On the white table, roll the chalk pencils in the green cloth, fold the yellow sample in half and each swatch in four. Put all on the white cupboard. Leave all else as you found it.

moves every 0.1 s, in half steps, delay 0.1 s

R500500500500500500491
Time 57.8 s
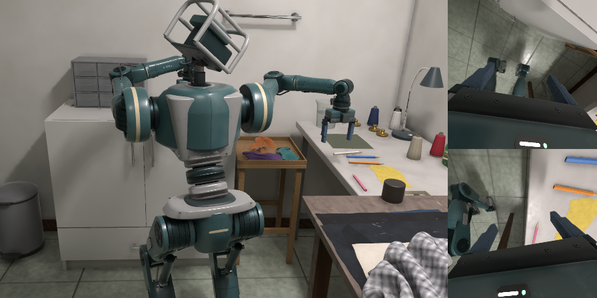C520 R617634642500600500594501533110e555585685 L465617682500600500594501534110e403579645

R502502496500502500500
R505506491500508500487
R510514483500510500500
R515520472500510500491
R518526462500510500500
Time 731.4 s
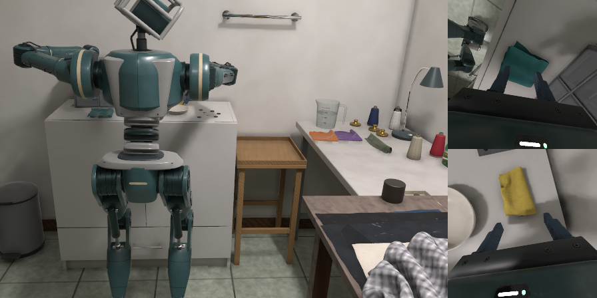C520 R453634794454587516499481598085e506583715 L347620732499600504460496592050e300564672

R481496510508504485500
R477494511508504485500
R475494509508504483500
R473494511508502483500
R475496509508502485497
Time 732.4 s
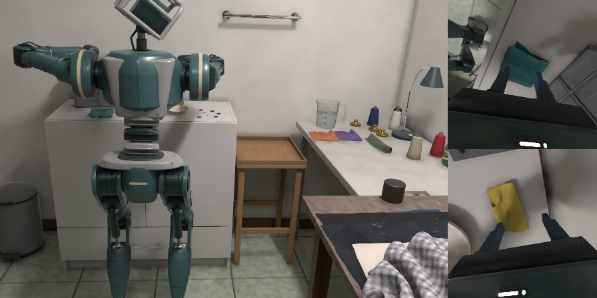C520 R441633799484594530497469595079e490576719 L347620732499600504460496592050e300564672

R482514500500504482500
R488512501500504484500
R494512501501502490500
R500510500
R502510500
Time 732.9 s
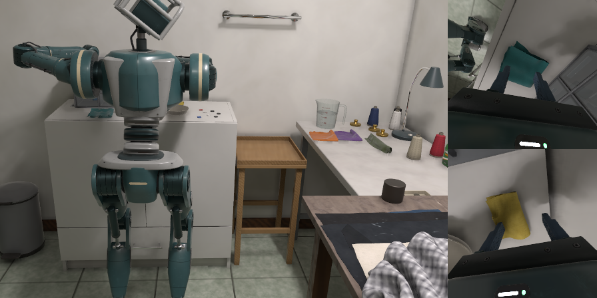C520 R437636799499595531495469595079e478576719 L347620732499600504460496592050e300564672

R500510500
R500508500
R500506500
R500502500
hold
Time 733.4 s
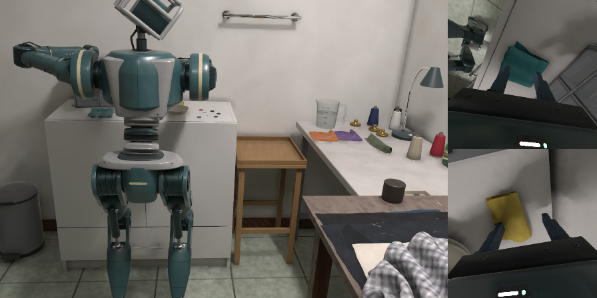C520 R437638799499595531495469595079e477577719 L347620732499600504460496592050e300564672

hold
R500502500
R500504500
R500504500
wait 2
R500502498
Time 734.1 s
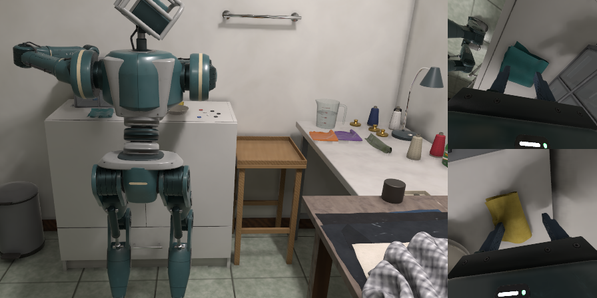C520 R437638799499595531495469595079e477578719 L347620732499600504460496592050e300564672

R500502496
R501502494
R501502490
R502502486
R502502484
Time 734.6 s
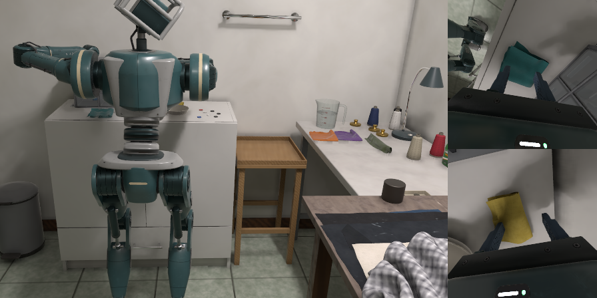C520 R437638798499595531495469595079e480577719 L347620732499600504460496592050e300564672

R502502484
R502502484
R502502486
R501502488
R501502492
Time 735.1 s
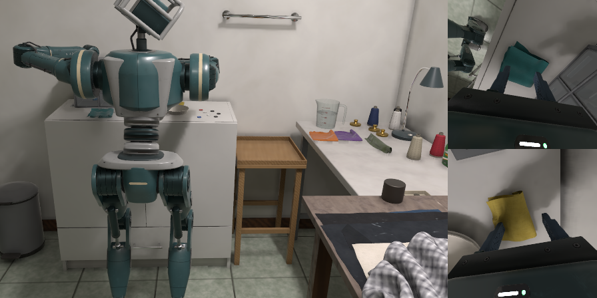C520 R437638793499595531495469595079e486576719 L347620732499600504460496592050e300564672

R502502496
hold
R500502500
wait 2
R500496500
R500490500
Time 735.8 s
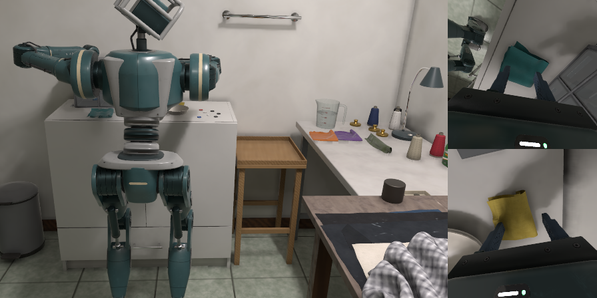C520 R437638792499595531495469595079e487576719 L347620732499600504460496592050e300564672

R500482502
R500480502500500502503e504484502
R502484500497498508503
R506490499494496517500
R516494498494496521500
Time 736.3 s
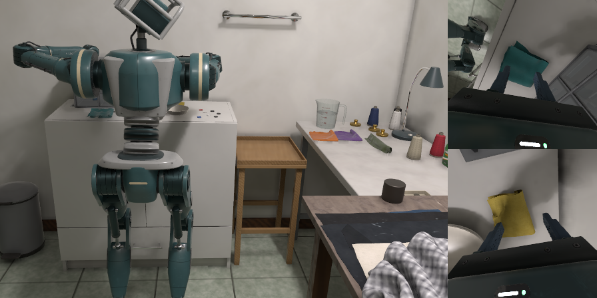C520 R437634792496595530495470595082e489574719 L347620732499600504460496592050e300564672

R526496497492496521500
R532494498492496521500
R536494500492496521500
R538496497492496521500
R538496497492498521503
